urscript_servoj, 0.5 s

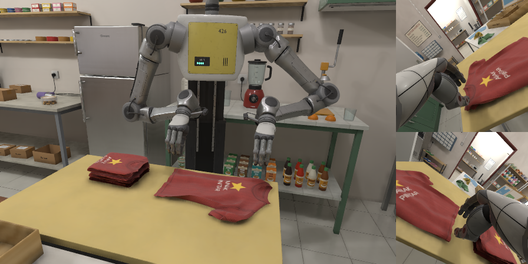R joints -9 24 -61 129 -46 -92 75, 362 -148 103, 23 -8 -97, 91 -33 24, 36, tips 14 25 134, 25 77 135, 7 77 135, -11 78 131. L joints 16 51 -70 126 -21 -58 76, 465 141 102, 27 -10 -96, -90 32 -29, 36, tips 14 -25 134, 25 -77 135, 6 -76 135, -11 -77 131. Torso joints 850. Base. Camera 1266 -140 472, -95 7 -31, 7 100 2
servoj([-0.1572, 0.4250, -1.0650, 2.2497, -0.8114, -1.6047, 1.3069]) # right
rq_move(167) # right
set_thumb([0.014, 0.025, 0.134]) # right
set_index([0.025, 0.077, 0.135]) # right
set_middle([0.007, 0.077, 0.135]) # right
set_ring([-0.011, 0.078, 0.131]) # right
servoj([0.2791, 0.8972, -1.2168, 2.2050, -0.3706, -1.0057, 1.3239]) # left
rq_move(168) # left
set_thumb([0.014, -0.025, 0.134]) # left
set_index([0.025, -0.077, 0.135]) # left
set_middle([0.006, -0.076, 0.135]) # left
set_ring([-0.011, -0.077, 0.131]) # left
set_torso([0.850])
set_base([0.000, 0.000, 0.0000])

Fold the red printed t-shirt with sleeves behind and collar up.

servoj([-0.0579, 0.3995, -0.9336, 2.3170, -0.5478, -1.7184, 1.1781]) # right
set_index([0.024, 0.077, 0.135]) # right
servoj([0.4858, 0.8709, -1.2446, 2.2287, -0.0347, -1.1595, 1.2441]) # left
rq_move(166) # left
set_index([0.024, -0.077, 0.136]) # left
set_middle([0.007, -0.077, 0.135]) # left
set_ring([-0.011, -0.077, 0.132]) # left
set_torso([0.849])
set_base([0.000, 0.000, 0.0003])
